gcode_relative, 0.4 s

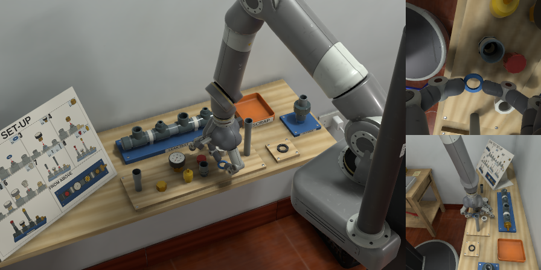R 509 54 25, 0 0 -100, 100 -5 0, 25, tips 0 -25 157, 30 112 167, 0 23 159, -30 112 167. Base. Camera -484 941 1395, 56 -46 -68, -64 -77 -1

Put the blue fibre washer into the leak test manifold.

G91 G1 X-0.5 Y-0.8 Z16.1 A0.0 B0.0 C0.0 S10.0
M100 (thumb) 0.0 1.1 0.1
M100 (index) 0.0 -10.1 5.8
M100 (middle) 0.0 -1.0 0.4
M100 (ring) 0.0 -9.5 6.3
